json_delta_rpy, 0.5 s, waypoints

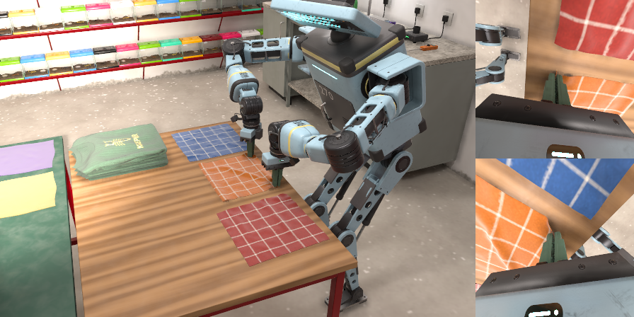R 403 -120 797, 4 4 -100, -72 -69 -5, 3. L 401 115 797, 6 0 -100, 100 -2 6, 3. Base. Camera 1020 1329 1693, -31 -81 -50, -93 37 -2

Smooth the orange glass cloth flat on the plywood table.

{"right": {"position": {"x": 25.2, "y": -1.9, "z": 49.8}, "rotation": {"roll": 7.5, "pitch": -1.1, "yaw": -5.4}, "grip": 0.03}, "left": {"position": {"x": 32.2, "y": -0.3, "z": 50.0}, "rotation": {"roll": -1.6, "pitch": -3.2, "yaw": 0.0}, "grip": 0.05}}
